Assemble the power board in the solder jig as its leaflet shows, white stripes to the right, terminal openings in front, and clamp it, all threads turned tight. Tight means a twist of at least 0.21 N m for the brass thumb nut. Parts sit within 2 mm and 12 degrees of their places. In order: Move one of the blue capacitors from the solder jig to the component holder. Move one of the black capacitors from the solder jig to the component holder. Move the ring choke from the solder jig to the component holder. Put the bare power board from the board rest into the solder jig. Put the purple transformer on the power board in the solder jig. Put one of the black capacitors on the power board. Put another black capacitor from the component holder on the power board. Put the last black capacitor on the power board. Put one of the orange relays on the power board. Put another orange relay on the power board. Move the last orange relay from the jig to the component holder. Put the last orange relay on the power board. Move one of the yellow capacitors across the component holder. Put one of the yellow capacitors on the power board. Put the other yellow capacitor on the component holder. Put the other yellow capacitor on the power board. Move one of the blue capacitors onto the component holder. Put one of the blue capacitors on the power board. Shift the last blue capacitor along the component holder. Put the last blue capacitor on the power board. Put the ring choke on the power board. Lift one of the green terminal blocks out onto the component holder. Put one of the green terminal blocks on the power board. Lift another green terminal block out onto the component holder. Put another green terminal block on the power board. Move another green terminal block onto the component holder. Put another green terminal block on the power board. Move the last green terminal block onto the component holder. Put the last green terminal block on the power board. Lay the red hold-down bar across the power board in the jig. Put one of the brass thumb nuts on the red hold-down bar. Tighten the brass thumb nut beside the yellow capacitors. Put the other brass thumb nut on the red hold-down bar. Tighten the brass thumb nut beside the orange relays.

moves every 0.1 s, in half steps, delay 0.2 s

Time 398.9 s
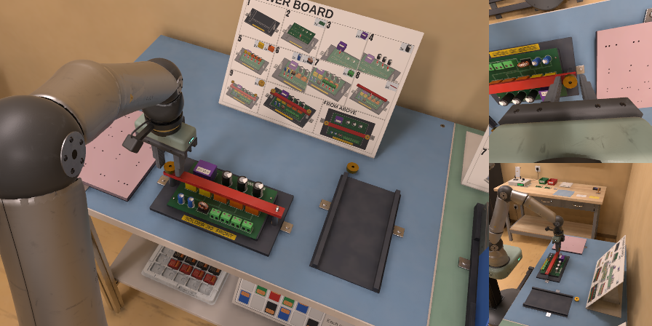C549 R469675398500600501406500534035e453574319

R500500500500388500500e506500500
R500500500500388500500
R500500500500386500500
R502500500500386500500
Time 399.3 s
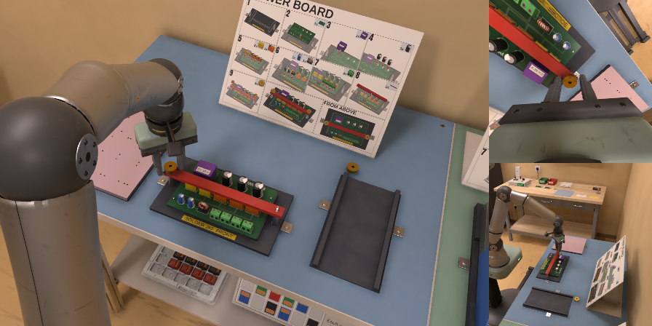C549 R468675398500600501419500441035e456574319

R500500500500386500500
R500500500500388500500
R500500500500394500500
R500500500500434500500
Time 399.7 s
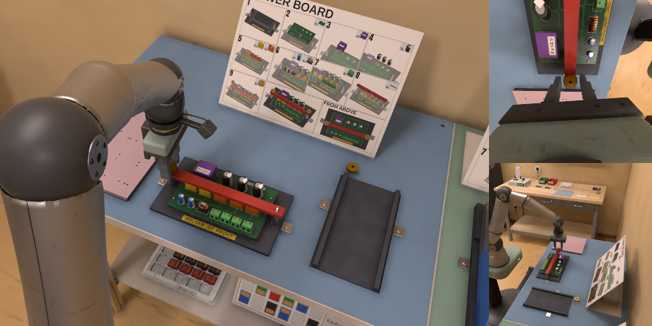C549 R469675398499600500494500400035e459574319

hold
hold
hold
R500500500500500500465
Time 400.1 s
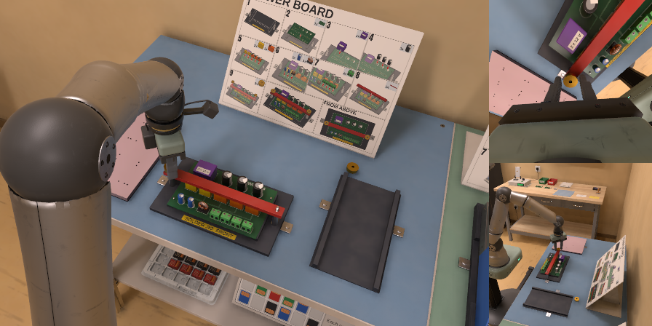C549 R469675398499600500533500406035e460574319

hold
hold
hold
hold
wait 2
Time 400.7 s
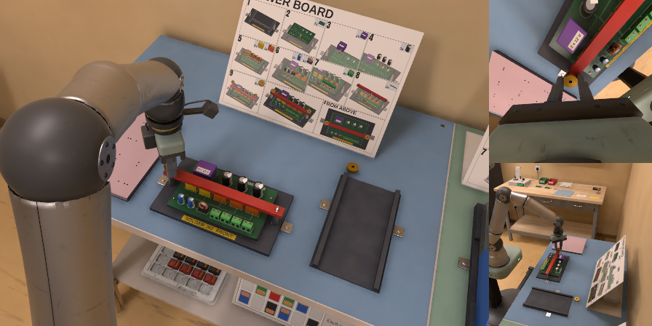C549 R469675398499600500533500406026e460574319

hold
R500500500500526500500
R500500500500572500500
R500500500500602500500
R500500500500612500500
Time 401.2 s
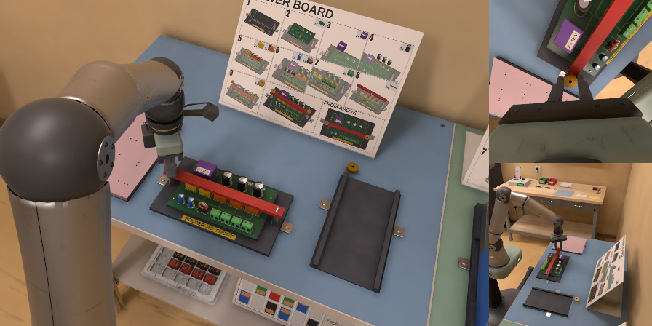C549 R469675398499600500508500400026e459574319

R500500498500614500500
R500500498500612500500e480500501
R500500498500612500500
R500500498500614500500
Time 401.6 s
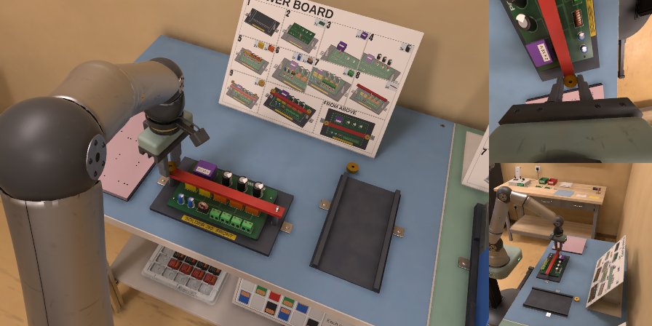C549 R469675398499600501430500429026e456574319

R498500498500612500500
R498500498498612500500
R498500498498612500500
R498500498500612500500
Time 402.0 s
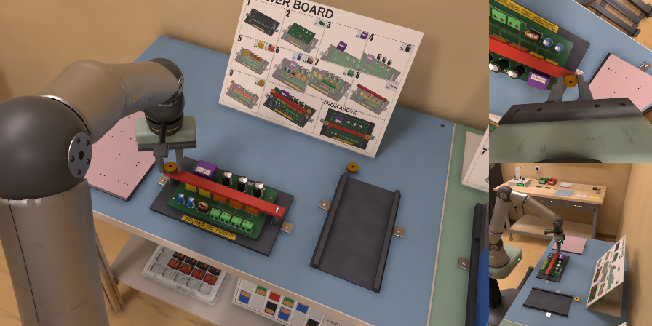C549 R469675398500600501400500508026e453574319

R498500498500614500500
R498500498500614500500
R496500498500612500500
R496500498500612502500
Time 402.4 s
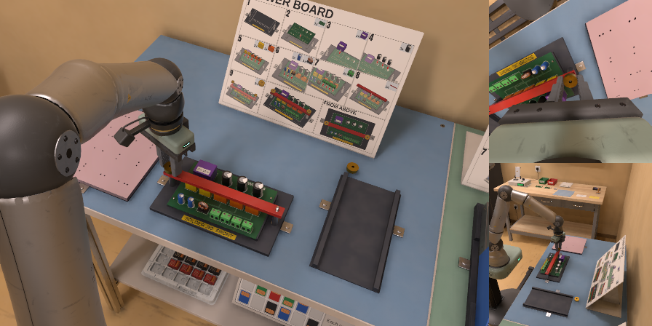C549 R469675398501600501441500581026e450575320

R496500500500614502500e477504506
R496500500500612502500
R496500500500612500500
R496500500500612500500
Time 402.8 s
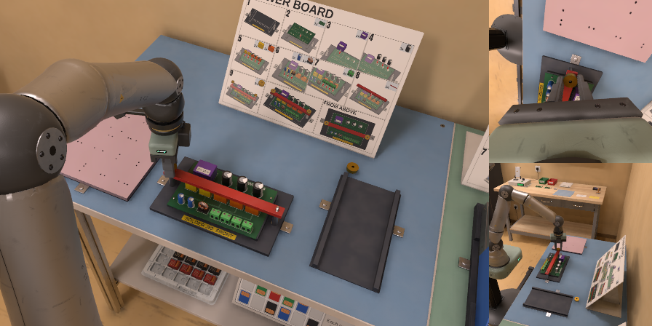C549 R469675398501600500524500597026e446575321

R498500500500612500500
R498500500500612500500
R498500500500614500500e469510508
R498500502500614500500
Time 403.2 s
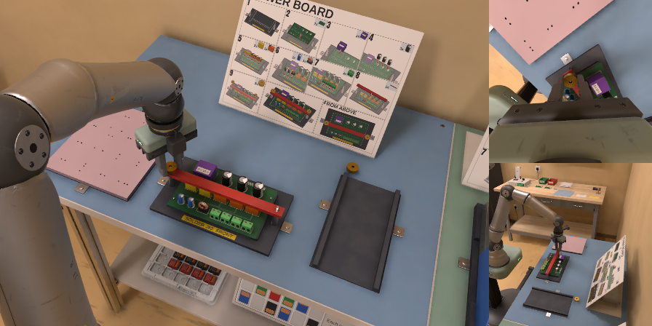C549 R469675398500600499589500545026e442576322

R498500502500586500500
R498500502500540500500
hold
hold
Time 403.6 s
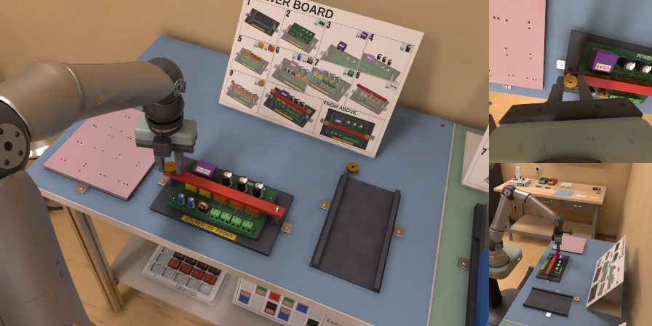C549 R469675398500600499599500486026e437578323

R500500502500498500510
R500500502500498500509
hold
hold
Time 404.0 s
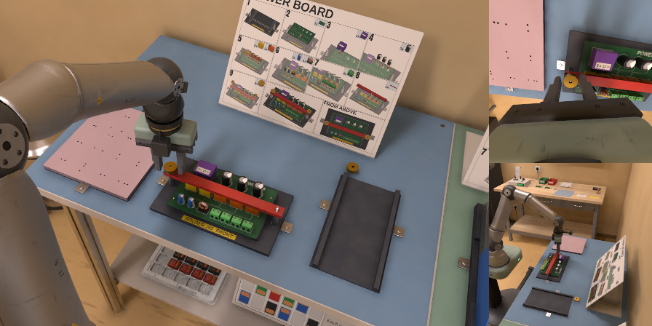C549 R469675398500600499599500485036e437578323

R500500498500492500500
R500500500500452500500
R500500500500410500500
R500500500500392500500
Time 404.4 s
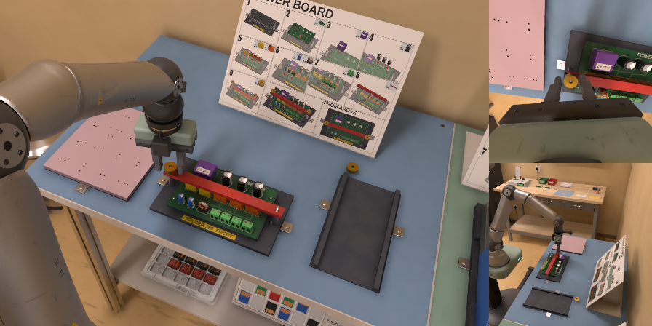C549 R469675398500600499600500493035e437578323

R500500500500390500500
R500500500500388500500
R500500500500388500500
R500500500500388502500
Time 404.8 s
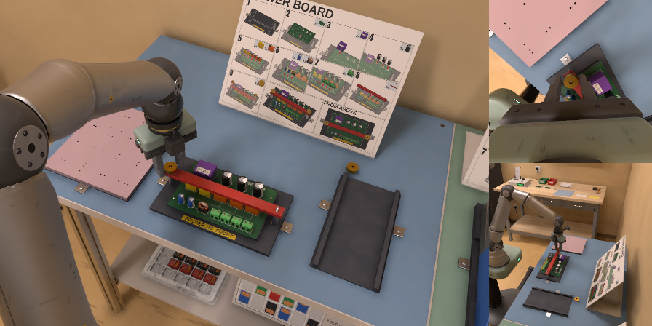C549 R469675398501600500566500575035e444576321

R500500500500390502500
R500500500500390500500
R500500500500388500500
R500500500500388500500
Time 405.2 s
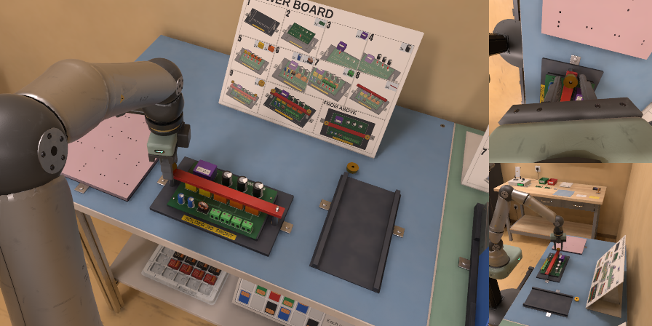C549 R469675398500600500487500599035e449575320

R500500500500388500500
R500500500500388500500e508498499
R500500500500390500500
R498500500500390500500
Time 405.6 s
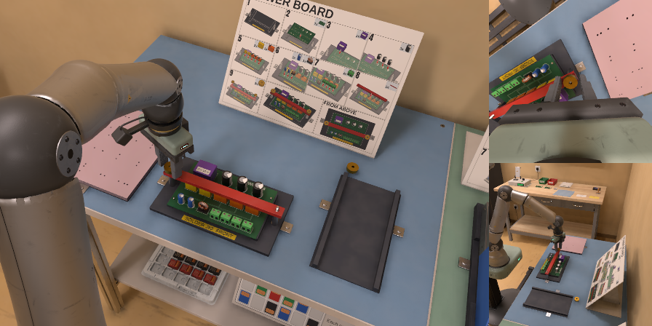C549 R469676398500600500422500563035e451575319

R500500500500388500500
R500498500500388500500
R500500500500388500500
R500500500500388500500
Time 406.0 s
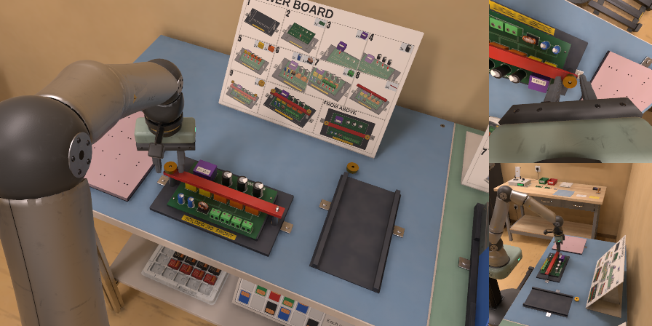C549 R469675398500600501404500472035e455574319

R500500500500390500500
R500500500500390500500
R500500500500396500500
R500500500500436500500
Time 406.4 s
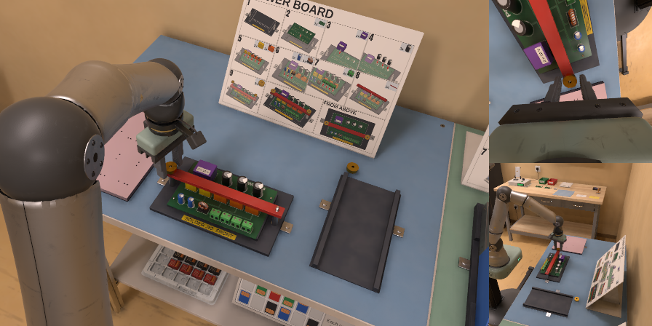C549 R469675398499600500458500409035e458574319

R500500500500478500500
hold
hold
R500500500500502500465
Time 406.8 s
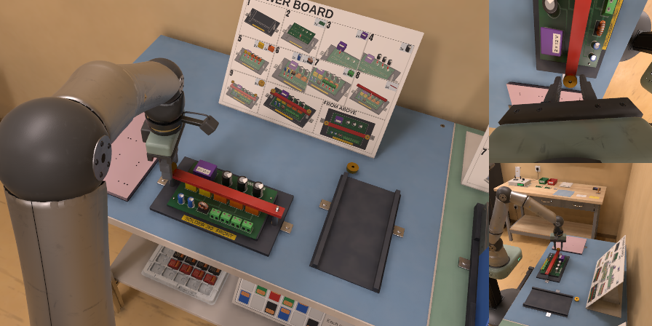C549 R469675398499600500486500401035e459574319

hold
hold
hold
R500500498500508500500
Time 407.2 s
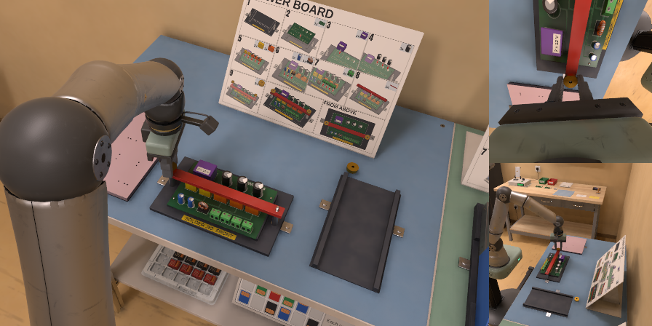C549 R469675398499600500485500401026e459574319

R500500498500546500500
R500500498500588500500
R500500498500608500500e482500501
R498500498500610500500
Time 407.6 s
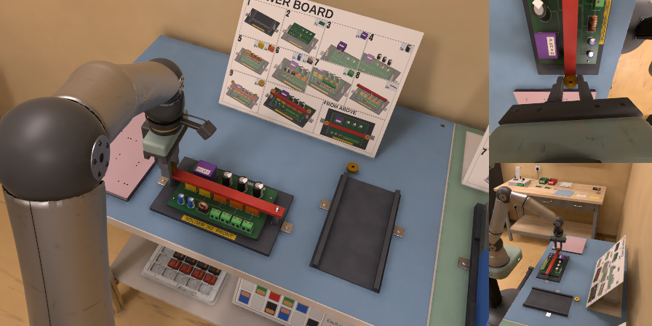C549 R469675398499600500453500412026e458574319

R498500498500610500500
R498500498500612500500
R498500498500612500500
R498500498500612500500
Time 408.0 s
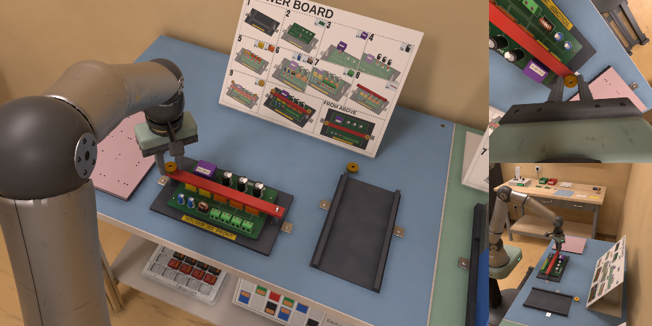C549 R469675398500600501403500477026e454574319

R498500498500612500500
R498500498500610500500
R498500498500610500500
R498500498500612502500e480504505
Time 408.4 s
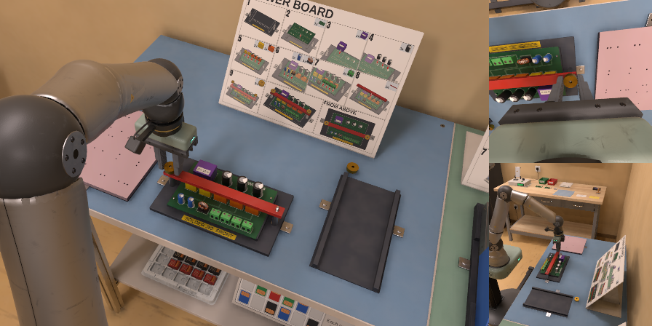C549 R469676398501600501418500557026e452574319

R498500498500612502500
R498500500500610500500
R498500500500610500500
R498500500500612500500
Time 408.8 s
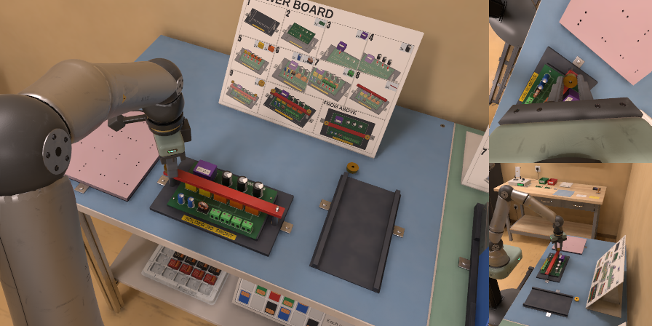C549 R469676398501600500488500599026e448575320

R498500500500612500500
R498500500500608500500
R498500500500596500500
R498500500500584500500
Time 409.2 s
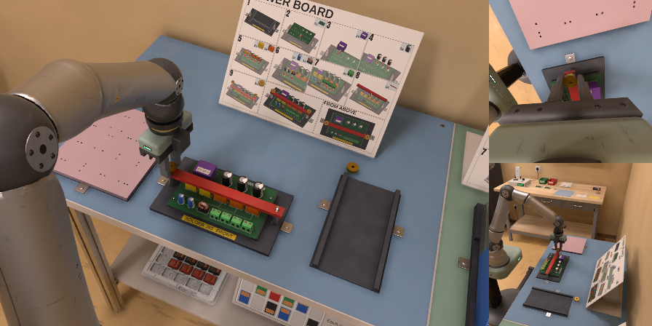C549 R469676398501600500558500581026e445576321

R498500500500570500500e480504505
R498500500500554500500
R500500500500532500500
hold
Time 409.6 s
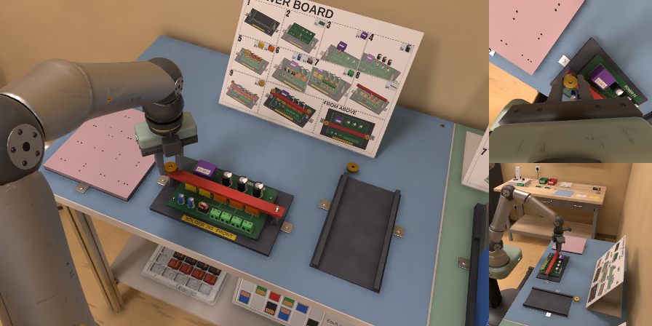C549 R469676398500600499593500536027e441577322

hold
R498500498500520500500
R498500498500534500500
R498500500500524500500
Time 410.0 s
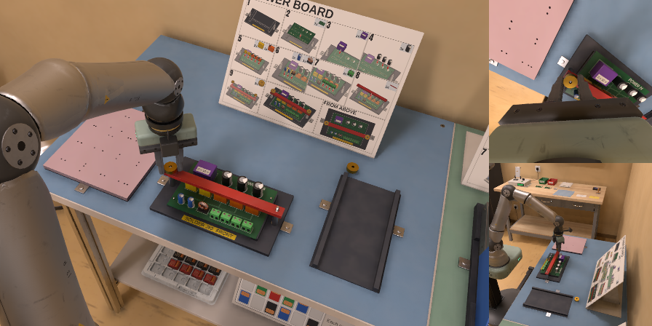C549 R469676398500600499597500525027e440577322

hold
hold
R498500500500500500510
R498500500500500500508
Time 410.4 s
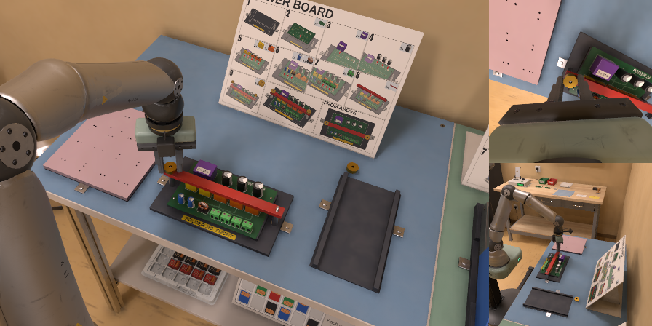C549 R469676398500600499599500511027e439577322

hold
hold
R502500500500492500500
R502500500500452500500
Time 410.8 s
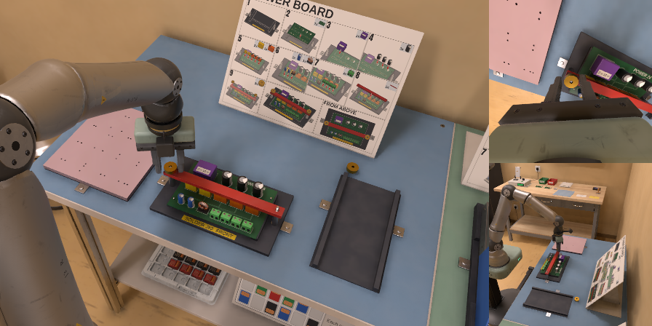C549 R468676398500600499599500511035e439577322

R500500500500408500500
R500500500500390502500
R500500500500388502500
R500500500500386500500
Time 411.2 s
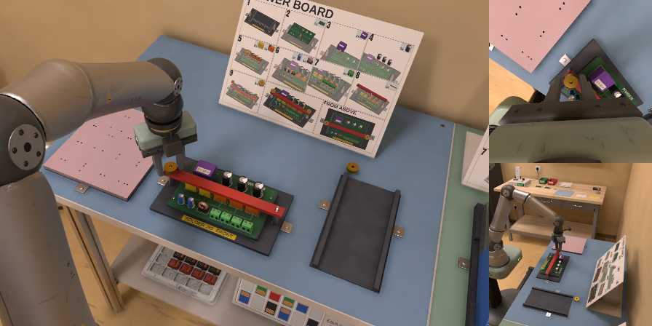C549 R469676398501600500583500555035e442576322

R500500500500386500500
R500500500500388500500
R500500500500386500500
R498500500500386500500
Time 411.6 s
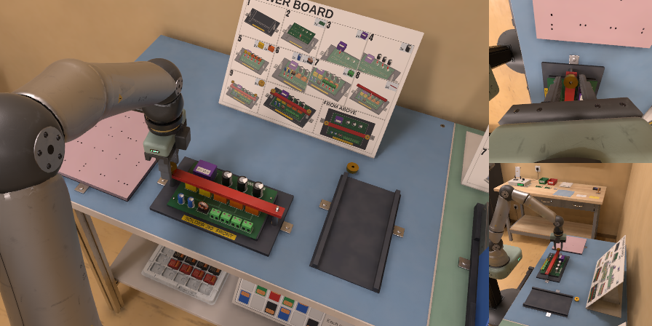C549 R469676398500600500512500599035e447575321

R500500502500386500500
R500500500500386500500e508500499
R500500500500396500500
R498500500500436500500
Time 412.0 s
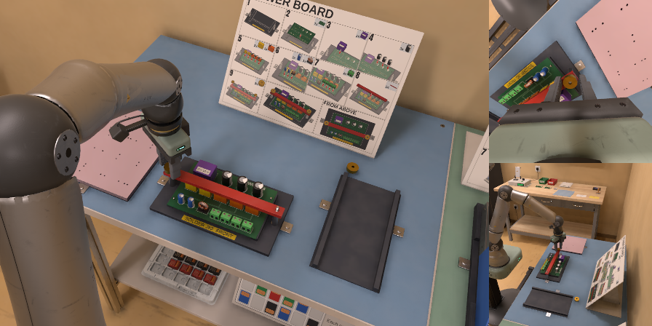C549 R469676398500600501424500565035e451575320

R502500500500478500500
R500500500
hold
hold
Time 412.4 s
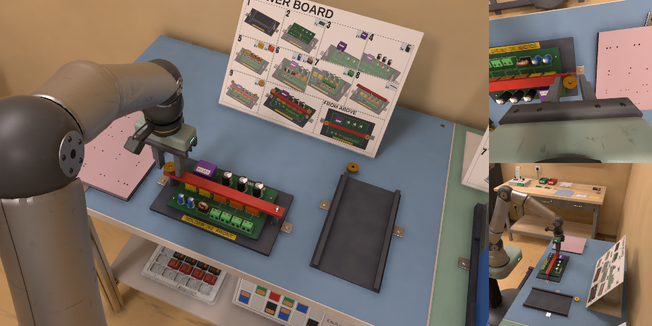C549 R469676398500600501408500540035e452574319

hold
R500500500500500500465
hold
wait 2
R498500500500510500500
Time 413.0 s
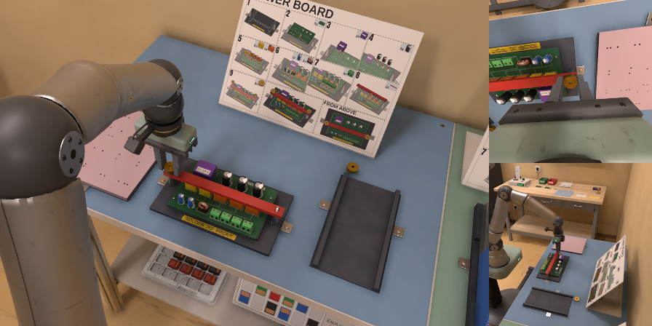C549 R469676398500600501408500540027e452574319

R498500500500526500500
R498500500500528500500
R498500500500516502500
hold
